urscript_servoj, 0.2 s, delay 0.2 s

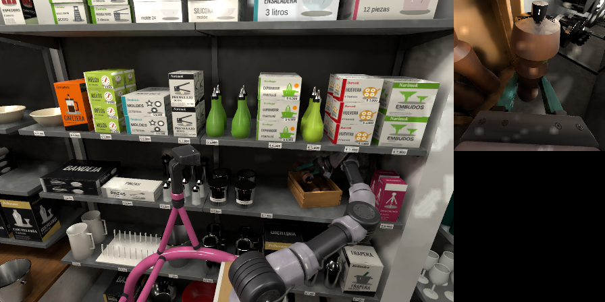R joints -31 84 101 58 -68 90 -21, 441 633 135, -73 40 -56, -63 -7 77, 40. Camera 213 -615 741, -13 92 -38, 99 14 0
servoj([-0.5385, 1.4591, 1.7681, 1.0073, -1.1869, 1.5665, -0.3678])
rq_move(126)

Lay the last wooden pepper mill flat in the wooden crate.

servoj([-0.5464, 1.4560, 1.7653, 0.9628, -1.2451, 1.6065, -0.5252])
rq_move(253)
